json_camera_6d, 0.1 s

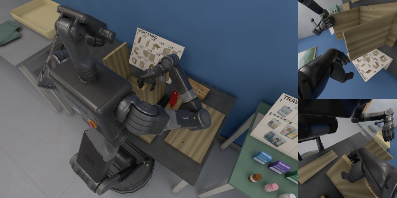R -12 -61 954, -4 64 77, -97 -21 12, 38, tips 16 20 124, 21 73 125, 4 74 125, -12 74 122, -27 76 109. L -309 -376 1088, 56 -32 77, -73 -63 27, 34, tips 15 -22 125, 21 -71 126, 4 -71 126, -13 -72 122, -27 -73 110. Base. Camera 1050, 0 -56 -83
{"right": {"position": [-0.012, -0.061, 0.954], "rotation": [-0.233, 0.740, -0.631, -0.972, -0.205, 0.117], "gripper": 0.038, "thumb": [0.016, 0.020, 0.124], "index": [0.021, 0.073, 0.125], "middle": [0.004, 0.074, 0.125], "ring": [-0.012, 0.074, 0.122], "little": [-0.027, 0.076, 0.109]}, "left": {"position": [-0.309, -0.376, 1.088], "rotation": [-0.396, 0.707, 0.586, -0.731, -0.629, 0.265], "gripper": 0.034, "thumb": [0.015, -0.022, 0.125], "index": [0.021, -0.071, 0.126], "middle": [0.004, -0.071, 0.126], "ring": [-0.013, -0.072, 0.122], "little": [-0.027, -0.073, 0.110]}, "base": [0.000, 0.000, 0.000]}

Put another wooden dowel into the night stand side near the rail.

{"right": {"position": [-0.012, -0.066, 0.947], "rotation": [-0.233, 0.740, -0.631, -0.972, -0.206, 0.117], "gripper": 0.041, "thumb": [0.015, 0.018, 0.124], "index": [0.021, 0.075, 0.125], "middle": [0.004, 0.076, 0.125], "ring": [-0.012, 0.076, 0.122], "little": [-0.027, 0.078, 0.109]}, "left": {"position": [-0.309, -0.376, 1.088], "rotation": [-0.397, 0.707, 0.585, -0.730, -0.629, 0.265], "gripper": 0.034, "thumb": [0.015, -0.022, 0.124], "index": [0.021, -0.071, 0.126], "middle": [0.004, -0.071, 0.126], "ring": [-0.013, -0.071, 0.122], "little": [-0.027, -0.073, 0.110]}, "base": [0.000, 0.000, 0.000]}
